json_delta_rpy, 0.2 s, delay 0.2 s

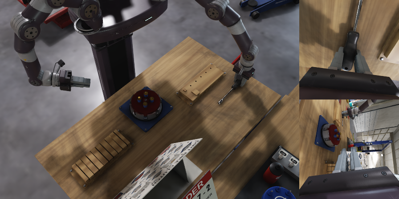R 210 -311 1068, 57 80 -19, 11 16 98, 12. L 514 400 866, -1 -1 -100, -98 -22 1, 32. Base. Camera 1092 -546 2173, -48 31 -82, 57 82 -2

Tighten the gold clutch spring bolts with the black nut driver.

{"left": {"rotation": {"roll": 0.2, "pitch": 0.1, "yaw": 0.0}, "grip": 0.51}}
